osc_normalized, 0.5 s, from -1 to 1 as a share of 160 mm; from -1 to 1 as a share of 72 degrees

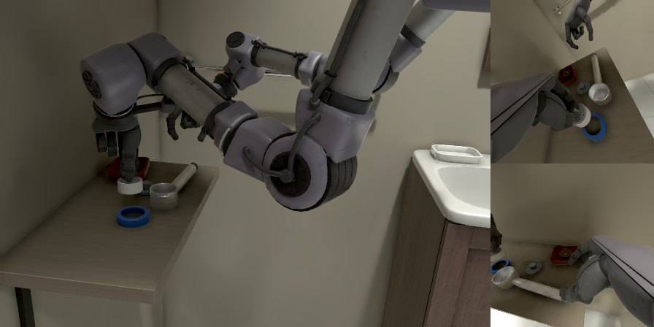R 594 -20 86, -27 56 -79, 90 43 0, 48, tips 15 15 124, 23 78 125, 5 78 125, -11 40 66, -27 38 60. L 501 224 89, 0 -1 -100, -76 64 0, 1, tips 15 -38 123, 21 -57 125, 5 -51 124, -12 -42 55, -28 -40 51. Base. Camera -140 733 415, 56 -75 -35, -79 -61 4

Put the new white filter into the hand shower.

[0.000, 0.000, 0.000, 0.000, 0.000, 0.000, 0.00, 0.000, 0.000, 0.000, 0.000, 0.000, 0.000, 0.000, 0.000, 0.000, 0.000, 0.000, 0.000, 0.000, 0.000, 0.000, 0.088, -0.328, -0.003, 0.008, 0.002, 0.001, 1.00, 0.003, -0.020, -0.013, -0.006, 0.013, -0.006, 0.000, 0.007, -0.003, 0.000, 0.000, 0.000, 0.000, 0.000, 0.000, 0.000, 0.000, 0.000]
